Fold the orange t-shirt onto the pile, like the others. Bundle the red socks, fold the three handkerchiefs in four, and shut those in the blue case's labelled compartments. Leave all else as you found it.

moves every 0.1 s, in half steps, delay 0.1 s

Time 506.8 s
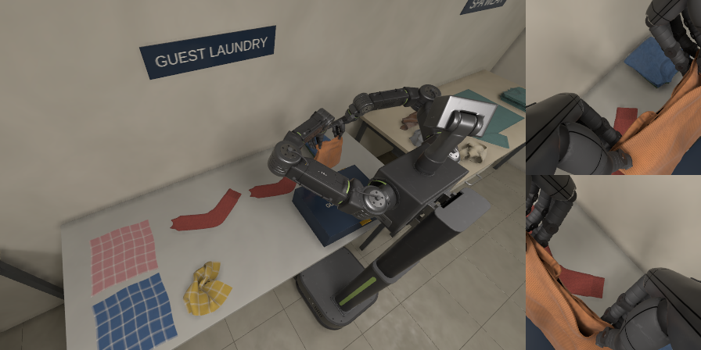C550 R607692480508593465432531567001t512528604i518541605m503542606r490538602l477539592e697641492 L580692463527593476528469409001t515471605i518456606m503458606r489462602l477460592e531640392

B506467489
B504475492
B503484495
hold
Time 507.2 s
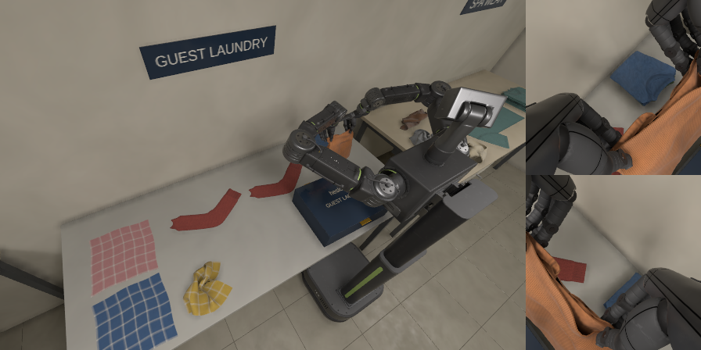C550 R620692490507593465434531569001t512528604i518541605m503542606r490538602l477539592e708641498 L593692474527593476525469408001t515471605i518456606m503458606r489462602l477460592e540641402

hold
hold
B500500500
hold
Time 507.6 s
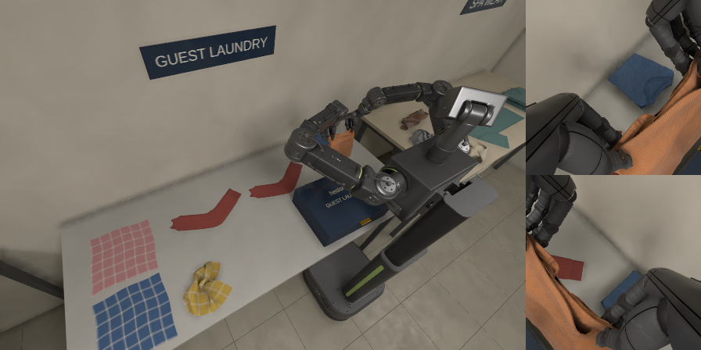C550 R620692490507593465435531569001t512528604i518541605m503542606r490538602l477539592e708641498 L593692474527593476525469408001t515471605i518456606m503458606r489462602l477460592e540641402

R506500513504500505500 L505498515505500503500
R506498529509500508500 L505498528511500504500
R504498544519500515500 L503498543523502509500
R504498553525500521500 L502500552532502509500
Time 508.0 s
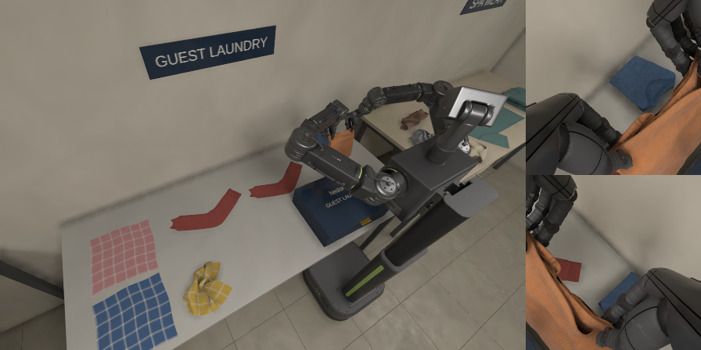C550 R620692492505594467434528570001t512528604i518541605m503542606r490538602l477539592e709641498 L593691476526594478525472408001t515470605i518456606m503458606r489462602l477460592e541640404

R507500560529500526500 L503500562539502513500
R509498565532500528500 L505500568541502512500
R508498570532500528500 L506500570540502514500
R506498570533500526500 L503500571541502512500
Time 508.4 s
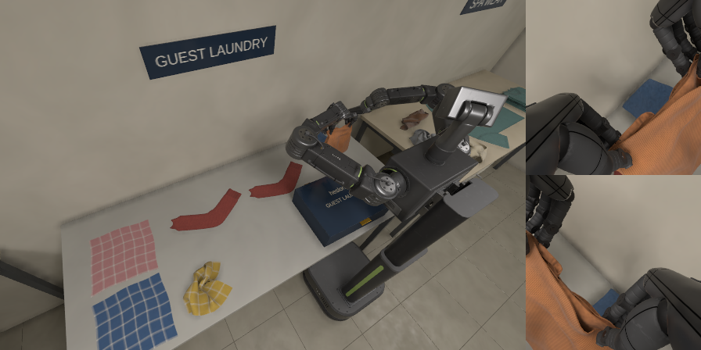C550 R621692503492598483431507572001t512529604i518542605m503542606r490538602l477539592e717645497 L593692487519598498525493404001t515470605i518455606m503458606r489462602l477460592e542642407

R506500570533500526500 L503500571541500512500e512518530
R504502569533500526500t508544470 L500500572541500512500i495531482e512522530
R504502569532500528500 L500502572541500512500e512528530
R501502570531500527500 L498502571540500514500
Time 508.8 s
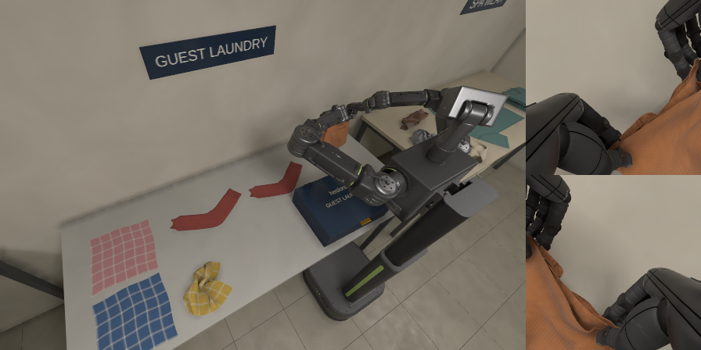C550 R621692518475597504432479571001t512529604i518542606m503543607r490538602l477539592e725651496 L594692503511597524524521405000t515469605i519454607m503458606r489462602l477460592e545646414

R499502573531500527500 L497504570539500513500
R496504574529502526500e507536500 L496504571540500511500
R496504574531502527500i495471482 L493504572540498511500m502516490
R495504573531502527500 L493504572540498511500e520552533
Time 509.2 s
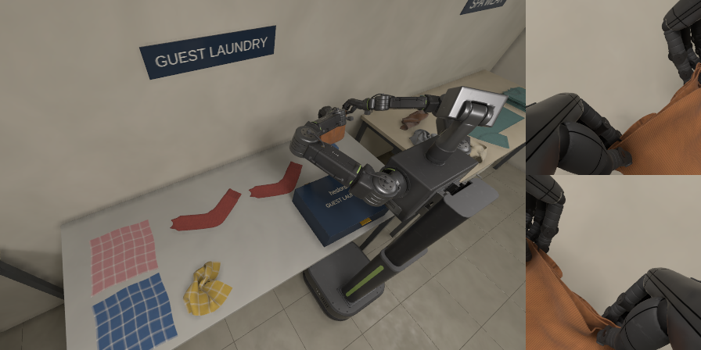C550 R620692532460589521438457565001t512530604i518543606m503543607r490538602l477539592e727657496 L593692517504589545521543412000t516469605i519454607m503458607r489462602l477460592e548654420

R494502570531500527500 L493504572540498511500
R496504571531500527500 L494506570540500511500
R495506569531500527500 L495506569540500511500
R494504566531502527500 L494504566539498513500
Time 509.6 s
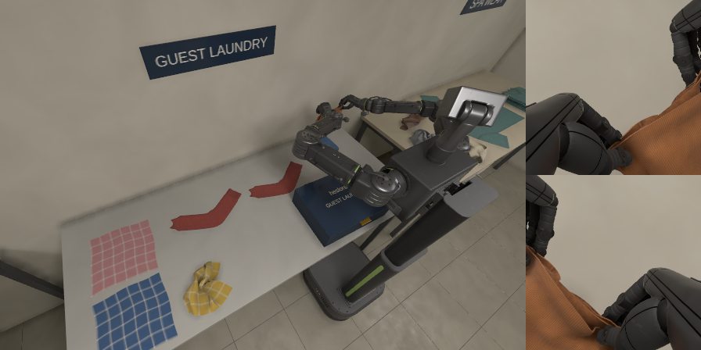C550 R619693544449578535445439556001t513530604i519543606m503544607r490538602l477539592e727664496 L592693529499579562519561423000t516468604i519454607m503458607r489462602l477460592e551660424

R495504560525502524500 L492504558535498511500
R498504552521502519500 L495504548527498509500e536546526
R499502534m502482489 L496502530518500506500e525528517
R498500515 L499500513e516514512
